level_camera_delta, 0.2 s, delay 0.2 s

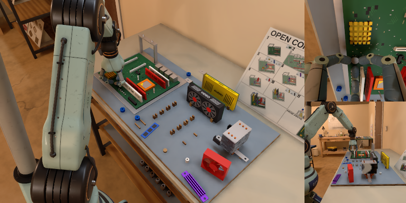R -183 692 801, 0 100 1, 99 0 15, 20, tips 0 -19 132, 15 9 132, -15 9 132. Base. Camera 726, -3 71 70, 100 4 0

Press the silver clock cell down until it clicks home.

R500499500500500500492t500505500i497498501m504498500 B500500500
